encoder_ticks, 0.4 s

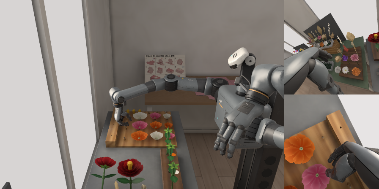R joints 85 41 -87 47 102 -91 2, 641 -276 90, -69 -25 -68, 64 24 -73, 17, tips 17 30 123, 25 65 125, 6 63 124, -13 41 65. L joints 106 136 -58 104 -84 107 -155, 300 478 472, 1 0 -100, -82 -58 -1, 96, tips 17 13 122, 29 -106 123, 6 -107 125, -18 -107 121. Torso joints 585. Base. Camera 594 1067 910, -3 -91 -42, -100 4 -1
3011,2514,1062,2588,3208,1014,2067,17,17,30,123,25,65,125,6,63,124,-13,41,65,3259,3592,1389,3226,1088,3262,287,96,17,13,122,29,-106,123,6,-107,125,-18,-107,121,585,0,0,2048

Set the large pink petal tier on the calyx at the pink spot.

3006,2507,1061,2576,3203,1019,2061,19,17,29,123,25,65,124,6,65,124,-13,40,67,3259,3592,1389,3226,1088,3262,287,96,17,13,122,29,-106,123,6,-107,125,-18,-107,121,585,0,0,2048
